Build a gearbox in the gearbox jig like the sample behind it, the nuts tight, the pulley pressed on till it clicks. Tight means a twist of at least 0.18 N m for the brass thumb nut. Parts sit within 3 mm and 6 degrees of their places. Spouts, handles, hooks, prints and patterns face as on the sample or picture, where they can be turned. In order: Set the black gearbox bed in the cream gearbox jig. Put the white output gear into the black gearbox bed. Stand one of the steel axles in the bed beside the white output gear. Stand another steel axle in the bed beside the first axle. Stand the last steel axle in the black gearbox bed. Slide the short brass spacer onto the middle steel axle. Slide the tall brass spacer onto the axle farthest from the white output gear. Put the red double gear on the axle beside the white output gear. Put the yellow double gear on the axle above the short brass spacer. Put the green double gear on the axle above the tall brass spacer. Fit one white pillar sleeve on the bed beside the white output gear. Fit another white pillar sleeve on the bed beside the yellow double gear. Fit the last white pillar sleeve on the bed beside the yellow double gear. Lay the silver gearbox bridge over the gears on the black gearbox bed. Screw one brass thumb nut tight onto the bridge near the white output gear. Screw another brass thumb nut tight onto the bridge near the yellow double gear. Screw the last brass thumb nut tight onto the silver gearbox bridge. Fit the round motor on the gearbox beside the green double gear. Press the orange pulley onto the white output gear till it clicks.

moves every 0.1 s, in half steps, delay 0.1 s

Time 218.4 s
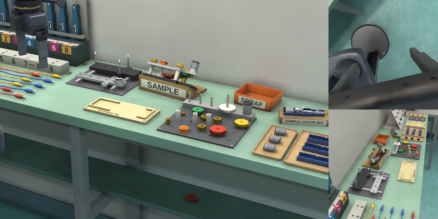C525 R421616585500600501562500421110e345545619

hold
B501497502
B504490507
B509481515
B513472522
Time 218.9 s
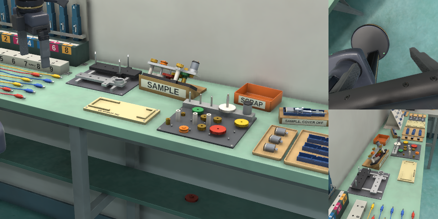C525 R423616585501600501563500422110e346545619

B517462529
B521455534
B524449540
B526445543
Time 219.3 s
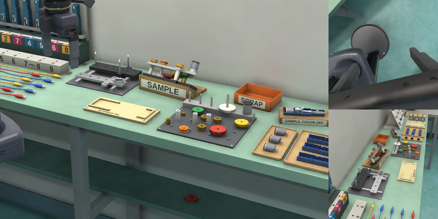C525 R442616584501600501570500428110e360545611

B528441546
B530439548
B530440548
B529440547
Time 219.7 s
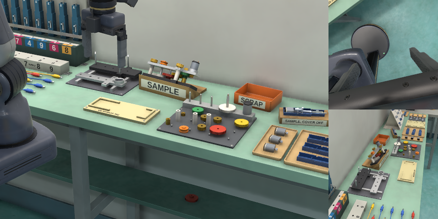C525 R470616587500600501579500439110e385545602

B527444544
B525448541
B522453537
B518461530
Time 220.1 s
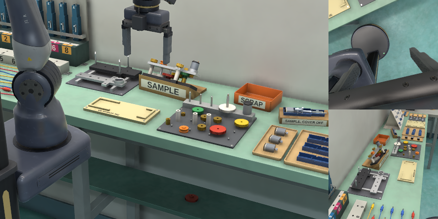C525 R496616593500600501587500450110e410545597

B514468525
B511476519
B506487511
hold
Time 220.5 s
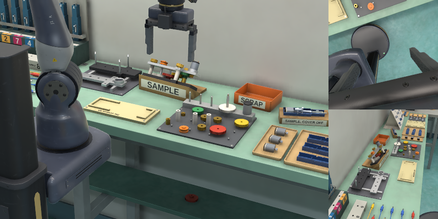C525 R509616597500600501590500456110e425545595

hold
hold
hold
R495498520500506500500
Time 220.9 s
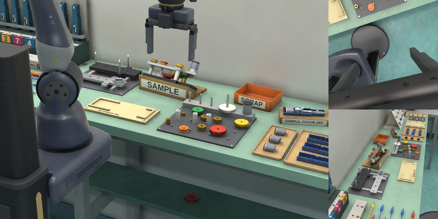C525 R509616597500600501590500456110e426545595

R485498545500514500500
R478504572500522500500
R473512592500526500500
R470518602500526500500
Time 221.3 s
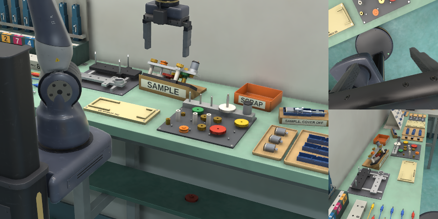C525 R505616609500600500584500446110e424545594

R468522604502528499463
R468524604502528499500
R470524602502528501500
R470526602502528501500
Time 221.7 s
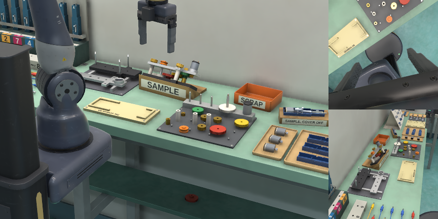C525 R498621631500600500571500430096e426545590

R470528602502528499500
R470528603502526499500
R470528603502526501500
R468530604502528501500
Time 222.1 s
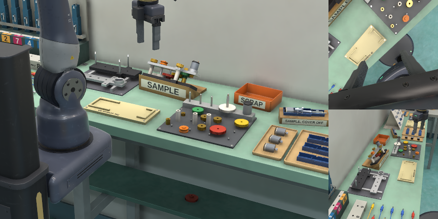C525 R491627653500600500555500417073e433545594

R470530602502528499500
R469530600502528499500
R471530599502528501500
R471532601502528501500
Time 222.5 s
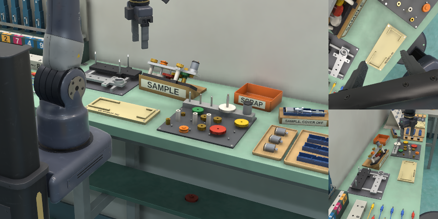C525 R484634674500600500537500407073e441546605

R471534601502528499500
R470534602500528500500
R469534600501526502500
R471536599502526501500
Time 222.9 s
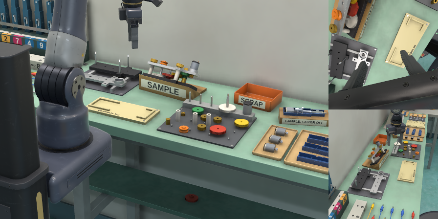C525 R477641696500600500517500401073e447549622

R470538597502528499500
R471538599502528499500
R472538597502528499500
R471540593502528499500
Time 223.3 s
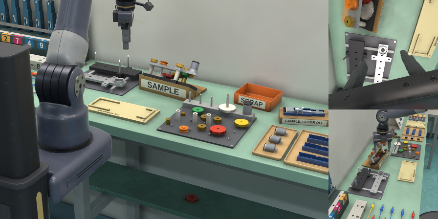C525 R470649717500600500496500400073e449558640

R472544595502528501500
R473546592502526501500
R473550590502526499500
R473558584502528499500
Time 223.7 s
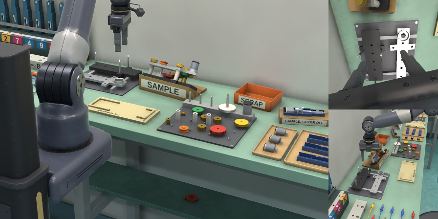C525 R464659738500600500476500403073e449571657

R479564574502526499500
R488564547500522500500
R495558518502516501500
R501540502502510501500
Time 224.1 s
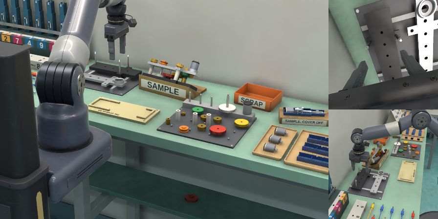C525 R459673752500600499458499409073e447587671

R501522498
R502508499
R501502498
hold
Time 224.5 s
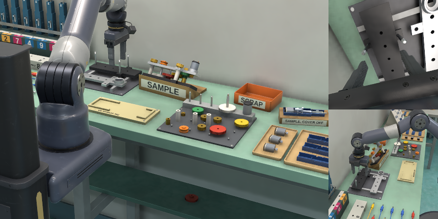C525 R459677752499600500456500410073e448590673

hold
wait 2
R501496496
hold
R501496496
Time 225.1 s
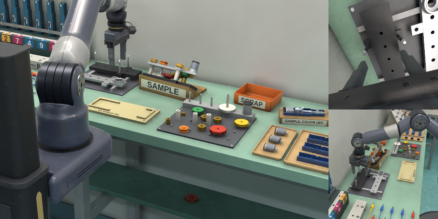C525 R459677752499600500456500410073e448590673

hold
hold
hold
R495506491502500499500
R491514484
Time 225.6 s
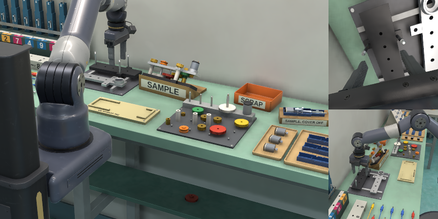C525 R459677751499600500456500410073e448589673

R492520486
R495526491
R498532494
R501530496
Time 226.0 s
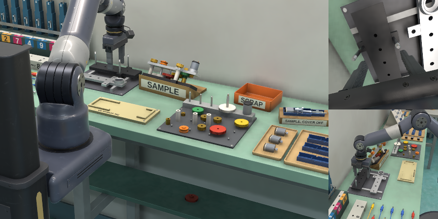C525 R458682749500600501456501410073e447589672

R501518498
R499506498502500501500
R499500498
hold
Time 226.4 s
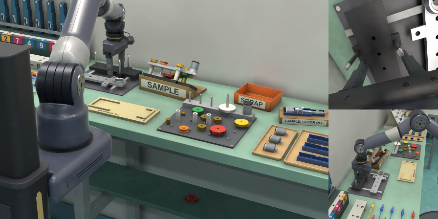C525 R458686749499600501456501410073e447590673

hold
R501498498500500500460
R501498498500500500460
R501498498500500500460
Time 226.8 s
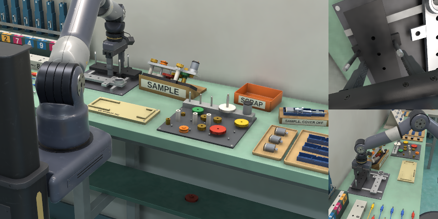C525 R458686749499600502456501410067e447590673

R501498498500500500460
R501498498500500500490
R501498498500500500490
R499498498500500500490
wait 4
R502476491
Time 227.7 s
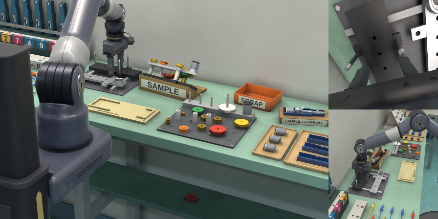C525 R458686749499600502456501410058e447590673

R502454483
R504438455
R505436428
R506450407
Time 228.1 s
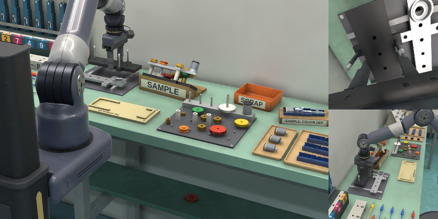C525 R458677743499600502456501410058e447583669

R506470399
R508486392
R508494392
R507502390
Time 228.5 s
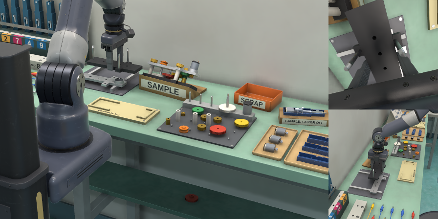C525 R460672721499600502456501410058e447567653

R507508395
R506514393
R507518395
R507524395498498501500
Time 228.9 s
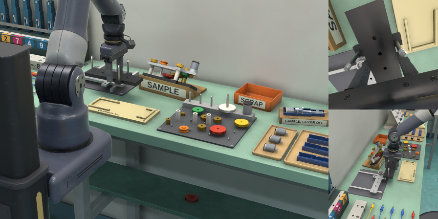C525 R461675698499600502456502410058e447558640

R506526401
R505526418
R504526439
R503520464
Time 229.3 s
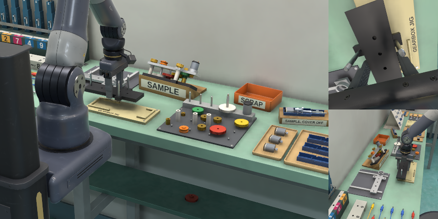C525 R463681679499600502456501410058e447553632

R501514481
R500506492
hold
hold
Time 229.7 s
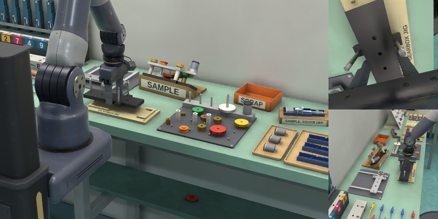C525 R463684675499600501456501410058e448554632

hold
hold
hold
R501500502
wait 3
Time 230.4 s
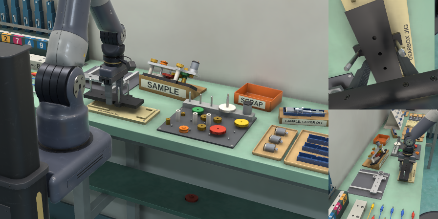C525 R463684676499600501456501410058e449554633

R511498487
R521500478500502500500
R527502470
R529504469
